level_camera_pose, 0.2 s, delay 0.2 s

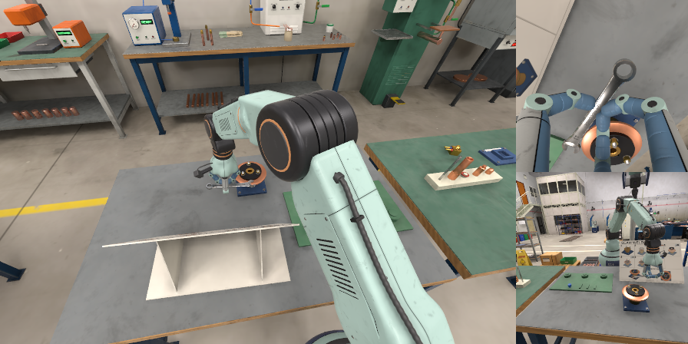R -117 585 483, -6 100 -3, -17 2 99, 6, tips 0 -18 132, 5 5 130, -7 6 129. Base. Camera 1551, 0 73 69, 100 0 0
R471646371494600497483502599006t500500500i500500500m500500500 B500500500

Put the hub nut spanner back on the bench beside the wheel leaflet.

R477662361500600501472499596000t500516489i487490487m512492489
